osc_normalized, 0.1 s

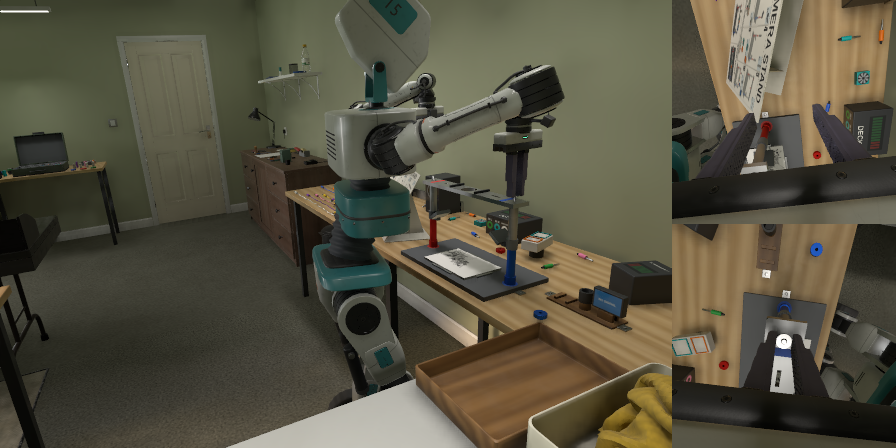R 421 -139 279, 0 0 -100, -97 -24 0, 21. L 370 401 334, 0 0 -100, 96 27 1, 78. Base. Camera -240 -1207 576, 13 95 -29, 98 -16 -7

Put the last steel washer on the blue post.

[0.005, 0.006, -0.019, 0.000, 0.000, 0.000, 1.00, 0.000, 0.000, 0.000, 0.000, 0.000, 0.000, -0.21, 0.000, 0.000, 0.000]
